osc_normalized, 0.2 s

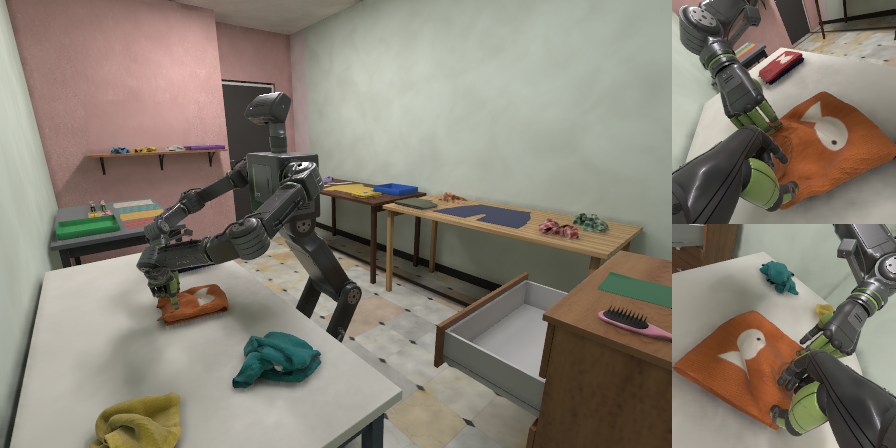R 441 -67 844, -3 0 -100, 9 100 -1, 28, tips 15 25 124, 21 68 125, 4 69 125, -12 69 122, -28 71 109. L 463 55 846, -13 1 -99, 10 99 0, 15, tips 15 -26 124, 15 -68 125, 6 -44 74, -10 -41 66, -22 -39 60. Base. Camera 610 1140 1370, -57 -77 -27, -80 60 -2

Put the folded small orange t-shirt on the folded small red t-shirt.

[0.000, 0.000, 0.000, 0.000, 0.000, 0.000, 0.41, 0.000, 0.000, 0.000, 0.000, 0.000, 0.000, 0.000, 0.000, 0.000, 0.000, 0.000, 0.000, 0.000, 0.000, 0.000, 0.003, 0.003, -0.003, 0.000, 0.000, 0.000, 0.68, 0.000, 0.000, 0.000, 0.000, 0.000, 0.000, 0.000, 0.000, 0.000, 0.000, 0.000, 0.000, 0.000, 0.000, 0.000, 0.000, 0.000, 0.000]
